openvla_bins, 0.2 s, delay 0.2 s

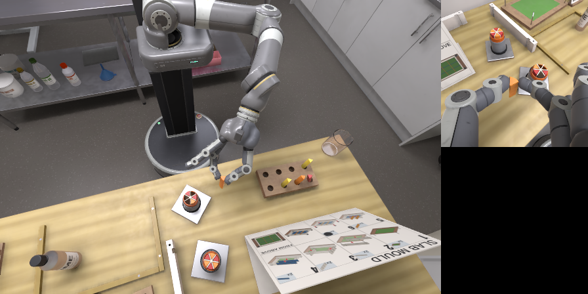R 10 83 621, -36 91 19, -91 -38 13, 11, tips 0 -19 175, 30 103 173, 0 15 178, -30 100 175. Camera 770, 7 -47 -88

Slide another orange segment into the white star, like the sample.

103 133 118 126 142 153 0 128 128 128 128 128 128 128 128 128 128 128 128
